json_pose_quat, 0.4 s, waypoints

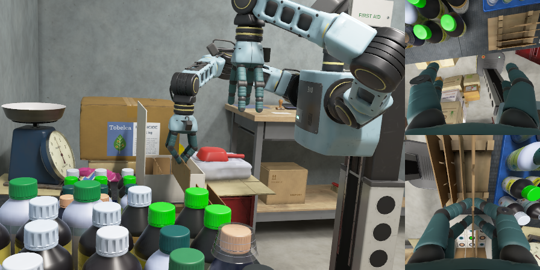R 489 -10 933, 1 0 -100, 99 15 1, 0, tips 19 -5 130, 19 8 130, -19 7 130, -19 -5 130. L 371 289 1137, 0 0 -100, 0 -100 0, 112, tips 19 66 131, 19 -66 131, -19 -66 131, -19 66 131. Base. Camera 565 1209 1226, -11 -98 -18, -99 10 6
{"right": {"position": [0.489, -0.010, 0.933], "rotation": [0.005, 0.654, 0.757, 0.003], "gripper": 0.000, "thumb": [0.019, -0.005, 0.130], "index": [0.019, 0.008, 0.130], "middle": [-0.019, 0.007, 0.130], "ring": [-0.019, -0.005, 0.130]}, "left": {"position": [0.371, 0.289, 1.137], "rotation": [0.000, 1.000, 0.000, -0.001], "gripper": 0.112, "thumb": [0.019, 0.066, 0.131], "index": [0.019, -0.066, 0.131], "middle": [-0.019, -0.066, 0.131], "ring": [-0.019, 0.066, 0.131]}, "base": [0.000, 0.000, 0.000]}

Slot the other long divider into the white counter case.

{"right": {"position": [0.486, -0.191, 0.950], "rotation": [0.018, 0.653, 0.757, -0.015], "thumb": [0.019, 0.016, 0.117], "index": [0.019, -0.025, 0.108], "middle": [-0.019, -0.024, 0.108], "ring": [-0.019, 0.026, 0.108]}}
